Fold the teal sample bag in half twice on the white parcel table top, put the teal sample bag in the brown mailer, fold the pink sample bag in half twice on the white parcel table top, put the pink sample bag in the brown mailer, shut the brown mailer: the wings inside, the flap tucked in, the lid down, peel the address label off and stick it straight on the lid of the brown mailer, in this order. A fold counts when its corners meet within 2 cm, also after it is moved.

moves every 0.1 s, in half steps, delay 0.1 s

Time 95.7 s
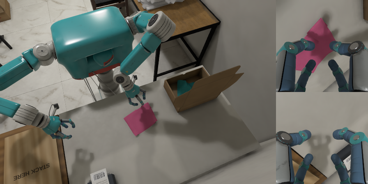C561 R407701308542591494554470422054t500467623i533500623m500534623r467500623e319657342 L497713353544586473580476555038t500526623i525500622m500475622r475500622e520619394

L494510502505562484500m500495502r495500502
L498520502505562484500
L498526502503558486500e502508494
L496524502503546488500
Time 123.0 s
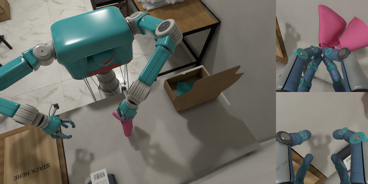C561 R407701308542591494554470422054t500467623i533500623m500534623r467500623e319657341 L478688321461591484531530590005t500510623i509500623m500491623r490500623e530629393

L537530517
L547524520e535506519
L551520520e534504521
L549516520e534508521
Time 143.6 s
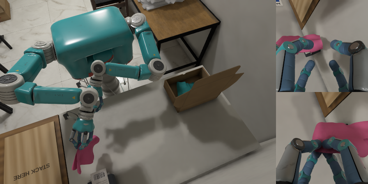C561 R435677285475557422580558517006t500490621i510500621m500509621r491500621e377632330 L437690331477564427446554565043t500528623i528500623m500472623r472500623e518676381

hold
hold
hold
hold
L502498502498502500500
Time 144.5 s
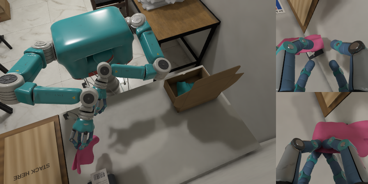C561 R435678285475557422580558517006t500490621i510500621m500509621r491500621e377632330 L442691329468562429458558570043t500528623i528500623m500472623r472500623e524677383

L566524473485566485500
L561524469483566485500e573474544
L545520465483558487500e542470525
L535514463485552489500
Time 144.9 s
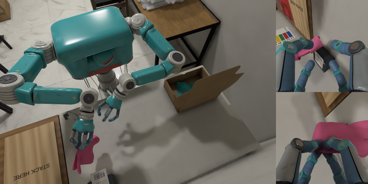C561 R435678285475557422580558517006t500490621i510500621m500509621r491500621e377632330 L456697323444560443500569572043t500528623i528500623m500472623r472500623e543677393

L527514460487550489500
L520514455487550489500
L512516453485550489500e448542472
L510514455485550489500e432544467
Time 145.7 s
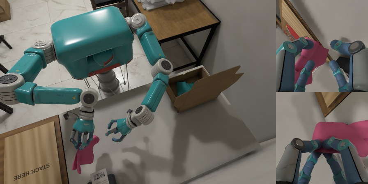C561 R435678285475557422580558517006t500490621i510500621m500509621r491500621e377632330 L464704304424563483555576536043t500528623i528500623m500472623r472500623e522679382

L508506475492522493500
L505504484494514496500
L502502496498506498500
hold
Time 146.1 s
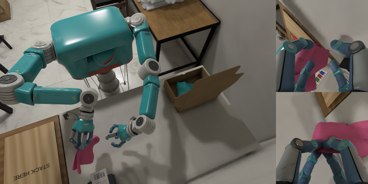C561 R434678285475557422580558517006t500490621i510500621m500509621r491500621e377632330 L464706300424564490560576526043t500528623i528500623m500472623r472500623e510673378

hold
hold
hold
hold
hold
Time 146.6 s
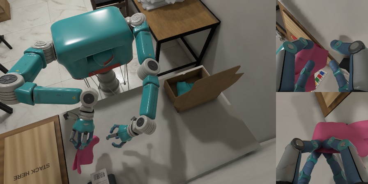C561 R435678285475557422580558517006t500490621i510500621m500509621r491500621e377632330 L465706300424564490560576526043t500528623i528500623m500472623r472500623e508672378

L500496500
hold
L500496502
hold
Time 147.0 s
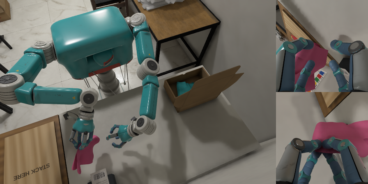C561 R435678285475557422580558517006t500490621i510500621m500509621r491500621e377632330 L465706300424564490560575526043t500528623i528500623m500472623r472500623e508672378

L500496502500498500500t500504500i505500500m500496500r495500500
L498494506502490504500t500506500i506500500m500494500r494500500
L495490512503480508500
L495486518507468513500i503500500
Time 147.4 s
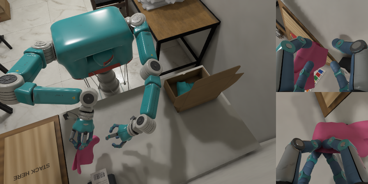C561 R434678285475557422580558517006t500490621i510500621m500509621r491500621e377632330 L465705301423563487557576530052t500533623i532500623m500468623r468500624e512674379

L490482521509458517500
L488478525508454521500
L486476525510454521500e567520539
L482476523512454521500e554502530
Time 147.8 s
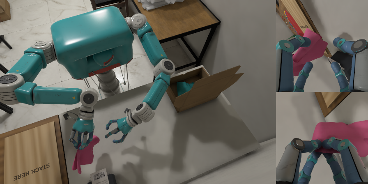C561 R435678285475557422580558517006t500490621i510500621m500509621r491500621e377632330 L463702304424555466534580550055t500534623i534500623m500466623r466500624e530684387

L478478520512452523500
L475478516510452523500
L471478514510452521500e508508507
L465476509512452521500e486526499
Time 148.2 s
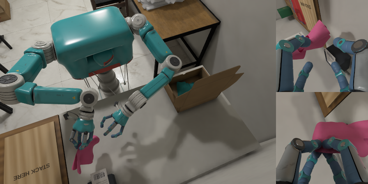C561 R435678285475557422580558517006t500490621i510500621m500509621r491500621e377632330 L459698307432547443501578563055t500534623i534500623m500466623r466500624e540683392

L464476503512452523500
L466474499510450523500
L466476499510450521500
L472478500509460517500
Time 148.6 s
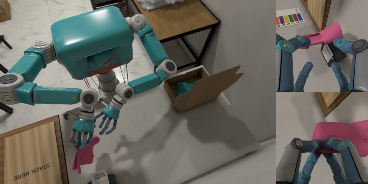C561 R435678285475557422580558517006t500490621i510500621m500509621r491500621e377632330 L451693307449543425466569563055t500534623i534500623m500466623r466500624e534690391

L480484500505472512500
L492492501502484506500
L496496502
hold
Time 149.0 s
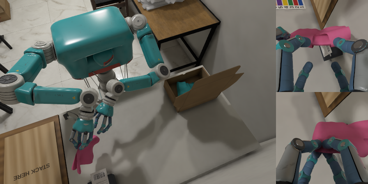C561 R435678285475557422580558517006t500490621i510500621m500509621r491500621e377632330 L448691307460542419450564558055t500534623i534500623m500466623r466500624e525695388

L500496502500500500500
hold
L500498500500502500500
L495506490504510504500
L490512477505520508500
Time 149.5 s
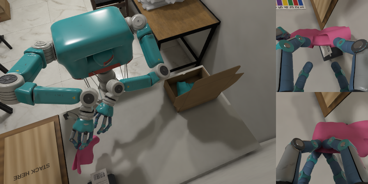C561 R435678285475557422580558517006t500490621i510500621m500509621r491500621e377632330 L448691307459542419450564559055t500534623i534500623m500466623r466500624e525695388

L487516467505524512500
L483518463505522512500
L485514467505516508500
L486510473502508504500
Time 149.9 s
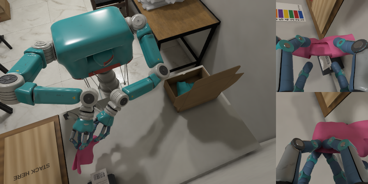C561 R435678285475557422580558517006t500490621i510500621m500509621r491500621e377632330 L444696299443541429455557569055t500534623i534500623m500466623r466500624e524693387

L489508481500504502500
L493506489502504502500
L496500496
hold
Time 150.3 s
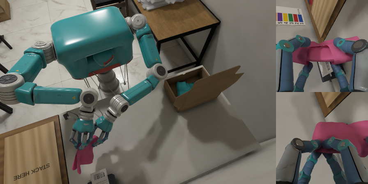C561 R435678285475557422580558517006t500490621i510500621m500509621r491500621e377632330 L443698295439541432457555572055t500534623i534500623m500466623r466500624e521691385

L498496502
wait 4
L498498502
hold
hold
hold
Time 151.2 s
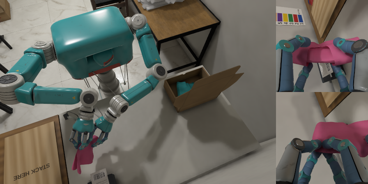C561 R435678285475557422580558517006t500490621i510500621m500509621r491500621e377632330 L442698295439541432457555572055t500534623i534500623m500466623r466500624e520691385

hold
L498496502t500492500i492500500m500508500r508500500
L498498500t500487500i488500500m500513500r513500500
Lt500487500i488500500m500513500r513500500
L500496502t500487500i487500500m500513500r513500500
Lt500488500i487500500m500513500r513500500
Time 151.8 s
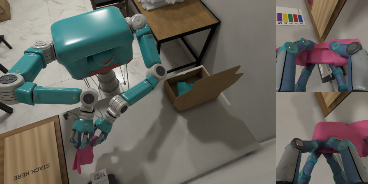C561 R435678285475557422580558517006t500490621i510500621m500509621r491500621e377632330 L442698295439541432457555572034t500523624i525500624m500476624r476500624e520691385

L500496502t500494499i491500499m500507499r507500499
Lt500495499i493500499m500506499r506500499
Lt500493497i491500496m500510495r510500495
Lt500485491i479500487m500522486r522500486
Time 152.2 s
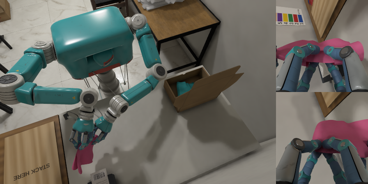C561 R435678285475557422580558517006t500490621i510500621m500509621r491500621e377632330 L442697295439541432457555572013t500513623i514500623m500486623r486500623e520691385

L498498502t500481488i474500481m500527481r527500481
Lt500487492i481500487m500520487r520500487
L500498500t500489494i484500490m500517490r517500490
Rm500481488 L500498500t500490494i486500491m500515491r515500490
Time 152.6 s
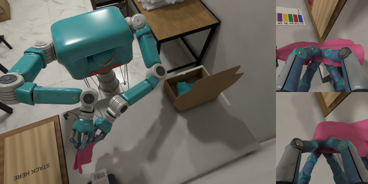C561 R435678285475557422580558517006t500490621i510500621m500509621r491500621e377632330 L442698295439541432457555572003t500508621i509500621m500492621r492500621e520691385

Lt500491495i487500492m500513492r514500492
Lt500493496i489500494m500512494r512500493
Li491500494m500510494r510500494
Lt500494497i491500495m500509495r509500495
Rm500482488 Lt500495498i492500496m500508496
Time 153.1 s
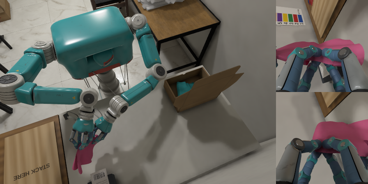C561 R435678285475557422580558517006t500490621i510500621m500509621r491500621e377632330 L442698295439541432457555572004t500509622i509500622m500491621r491500622e520691385

Li493500497r508500496
Lt500496498i494500497m500507497
Li495500497m500506497r506500497
Lt500497499i496500498m500505498r505500498
Lt500498499i497500498m500504498r504500498
Li498500499m500503499r503500499
Lt500499499i499500499m500502499
Lt500498499i497500499m500503499r504500498
R496498504506502494500 L501494508505502492500t500494497i492500496m500508496r509500495e504480494
R493498508515506489500 L503490514513502485500t500490494i486500492m500514492r515500491e507464491
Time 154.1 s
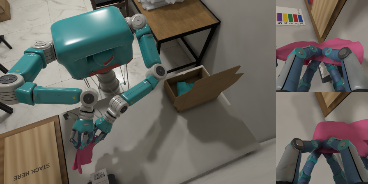C561 R434678285476559423581556518006t500490621i510500621m500509621r491500621e376632330 L442698295440543433458555573004t500509622i509500622m500491622r491500622e520689385

R487500511524510482500 L506486523522504478500t500490494m500515491r515500491e503448486
R487506513532514474500 L510484531528508470500m500514492
R485508517534516473500 L511480533529508466500
R486510519534516473500 L509482533529508464500
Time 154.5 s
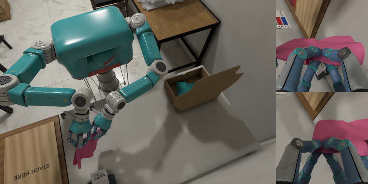C561 R432679287480576438589540520006t500490621i510500621m500509621r491500621e372633329 L444695300447563444470548583003t500508622i509500621m500492621r492500622e520680382

R486510521534516473500 L509482533531510464500
R488514523536516473500e466512497 L507482533531512466500
R490516527536514473500 L507482533529512466500
R490516529534516473500 L509482533527512464500t500491495
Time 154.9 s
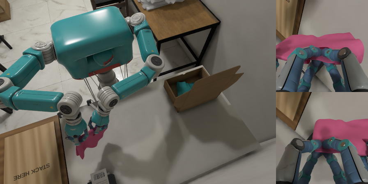C561 R430683293491592462598516515006t500490621i510500621m500509621r491500621e365636328 L446692308462586465488533594003t500508622i509500621m500492621r492500622e514666379

R489518531534516475500 L509482533527512464500
R493518532534514475500 L508482531527512466500
R496514528528512478500 L506486525520512474500
R496510522519508485500 L505490518514508481500
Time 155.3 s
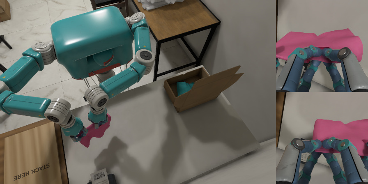C561 R429688300507599487600494505005t500490621i510500621m500509621r491500621e357641328 L449689315483598486503515599003t500508622i509500621m500492621r492500622e502656377

R499504512509504493500 L503494510507504489500
L500496504
L500498502500500500500
Lr513500492
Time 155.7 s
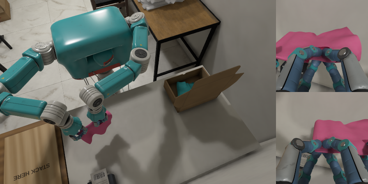C561 R429689302512599493599488502005t500490621i510500621m500509621r491500621e354643328 L449689317490599491507510599003t500508622i509500621m500492621r492500621e497653378

hold
hold
hold
hold
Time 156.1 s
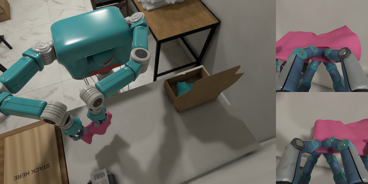C561 R429689302512599493599489502005t500490621i510500621m500509621r491500621e354643328 L449689317489599491507510599003t500508622i509500621m500492621r492500622e497653378

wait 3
R498496502t500507496i487500492m500488492r512500492
R498494502t500495500i501500499m500502499r498500499
Rt500486502i514500502m500515502r485500502
R498494502t500484502i517500502m500518502r482500502
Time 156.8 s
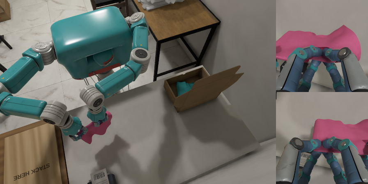C561 R428689302511599493599489502010t500487621i511500621m500510621r490500621e354643328 L449689317489599491507510599003t500508622i509500621m500492621r492500622e497653378

R496494502t500488502i516500502m500517502r484500502
R496492502i508500501m500508501r492500501
R498490502t500499500
R494482500
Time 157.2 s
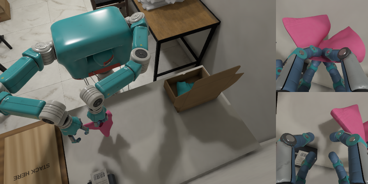C561 R428688302511599493599489502041t500473624i527500623m500527623r474500623e353643328 L449689317489599491507510599003t500508622i509500621m500492621r492500621e497653378

R486472497
R475460492 L498496502
R461456483
R440466469500502500500e465488513
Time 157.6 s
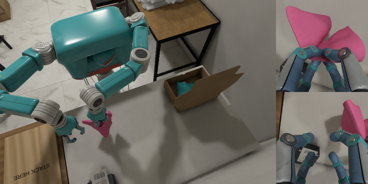C561 R424681300512599493599489502040t500473623i527500624m500527623r473500623e352641329 L449689317489599491507510599003t500508622i509500621m500492621r492500621e497653378

R427486462502506496500e453496516
R432506475509520489500
R444524494515534483500
R457534513520544477500
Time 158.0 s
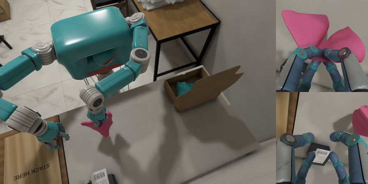C561 R410681294516599496598483490040t500473623i527500624m500527623r473500623e342641332 L449689317489599491507510599003t500508622i509500621m500492621r492500621e497653377

R464540525524552474500
R468544530524556472500
R472544530524554472500
R476534524520544477500
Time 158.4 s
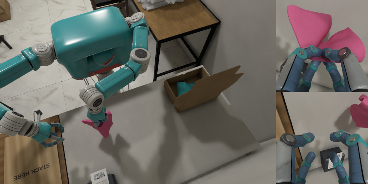C561 R402690299535594502581470450040t500473623i527500624m500527623r473500623e327646338 L449689317489599491507510599003t500508622i509500621m500492621r492500621e497653378

R482522519513530483500
R491510511507516491500
hold
hold
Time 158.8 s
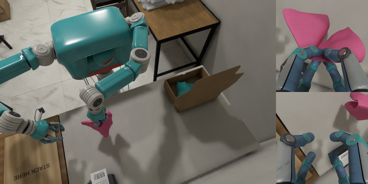C561 R400695302546589502566468432040t500473623i527500624m500527623r473500623e318648345 L449689317489599491507510599003t500508622i509500621m500492621r492500621e497653378

hold
hold
hold
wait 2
L515492517506502498500
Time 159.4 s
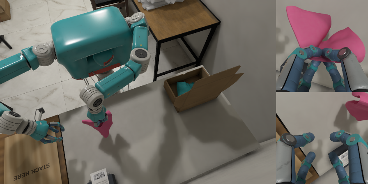C561 R400695302545589502566468432040t500473623i527500624m500527623r473500623e318648345 L449689317489599491507510599003t500508622i509500621m500492621r492500621e497653378

L534488533514502499500
L554482550520504498500
Re500500500 L567478564526506496500e565488509
L573476570530508496500e571468518
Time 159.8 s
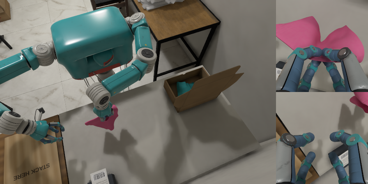C561 R400695302545589502566468432040t500473623i527500624m500527623r473500623e318648345 L458686325491600503510498600003t500508622i509500621m500492621r492500622e504653378

L575476572530508496500e569458521
L575478572528506496500e568456527
L575478570524506496500e568456533
L575480572520506496500e567450541
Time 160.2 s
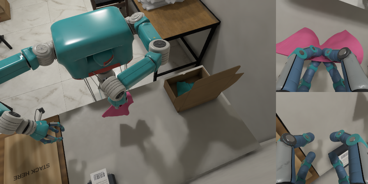C561 R400695302545589502566468432040t500473623i527500624m500527623r473500623e318648345 L474682341494597524514477596003t500508622i509500621m500492622r492500622e520645383

L572482574514504497500e568444552
L573482572508502497500e570452558
L575482572504502496500e571470560
L572486574500502496500e573484564
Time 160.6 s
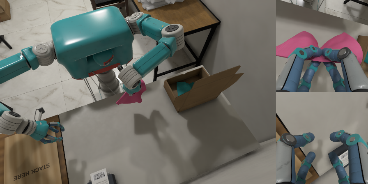C561 R400695302545589502566468432040t500473623i527500624m500527623r473500623e318648345 L491678357497595533517468593003t500508622i509500621m500492622r492500622e535634394

L572486574498502496500e571492568
L574484574498502496500e566494573
L575486572498502496500e560492579
L573486572498502496500
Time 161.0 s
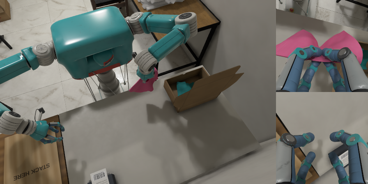C561 R400695302545589502566468432040t500473623i527500624m500527623r473500623e318648345 L509675375501595531517470594003t500508622i509500621m500492622r492500622e555631414

L572486574498502496500
L575490570498502496500
L577492566496504496500m500513492
L581496563
